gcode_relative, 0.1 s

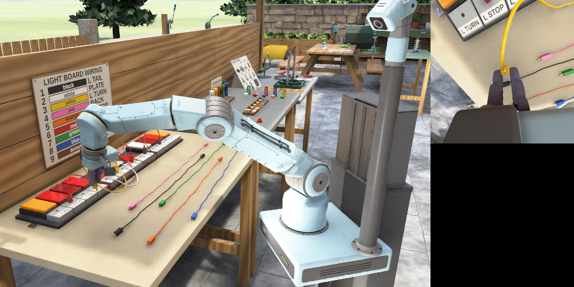R 733 -47 976, 14 -17 -98, -74 -67 1, 12. Base. Camera 631 1047 1460, -23 -91 -33, -97 24 0

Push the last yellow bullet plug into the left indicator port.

G91 G1 X14.7 Y-3.9 Z-3.4 A-2.7 B-2.8 C4.6 S0.0
